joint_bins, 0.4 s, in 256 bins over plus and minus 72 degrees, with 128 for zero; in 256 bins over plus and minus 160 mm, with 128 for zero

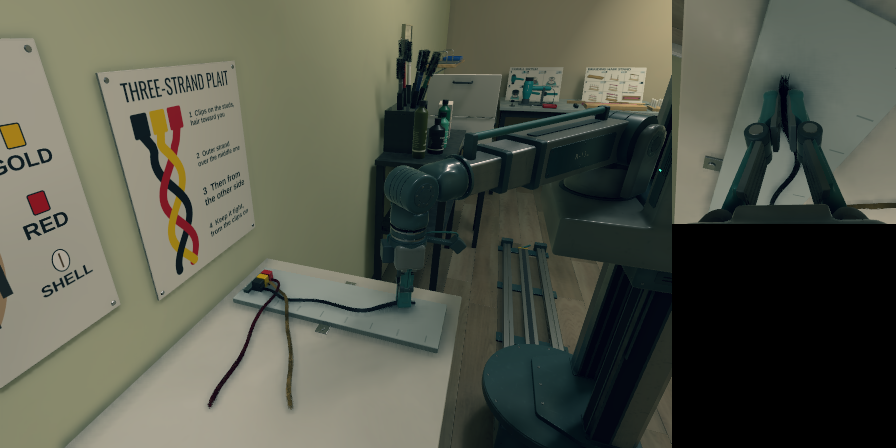R joints -50 88 61 61 0 -88 26, 425 444 811, 0 0 -100, -40 91 0, 5. Torso joints 567. Base. Camera 314 1060 1271, 34 -83 -43, -93 -37 -2

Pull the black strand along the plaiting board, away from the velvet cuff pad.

141 130 110 110 128 126 101 0 128 128 128 128
